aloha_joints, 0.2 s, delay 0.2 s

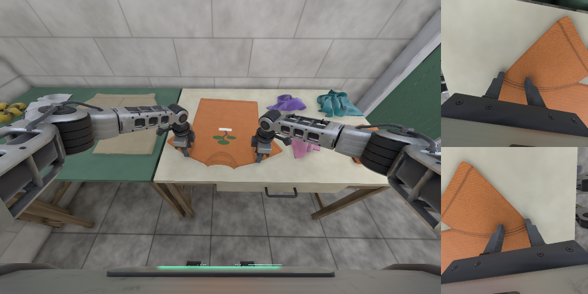R joints 62 29 -88 71 69 -71 -39, 494 -168 794, 0 0 -100, -100 10 0, 44. L joints 72 21 -104 59 85 -63 -54, 525 153 795, 0 0 -100, 99 -10 0, 43. Torso joints 475. Base. Head 0 52. Camera 115 0 1341, 62 0 -79, 0 -100 0
[1.249, 0.358, -1.822, 1.022, 1.491, -1.106, -0.951, 0.39, 1.076, 0.501, -1.530, 1.238, 1.213, -1.243, -0.686, 0.40, 0.475, 0.000, 0.000, 0.000, 0.001, 0.907]

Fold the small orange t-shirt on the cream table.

[1.238, 0.348, -1.820, 0.999, 1.491, -1.101, -0.963, 0.39, 1.070, 0.495, -1.530, 1.226, 1.211, -1.238, -0.691, 0.40, 0.474, 0.000, 0.000, 0.000, 0.001, 0.907]
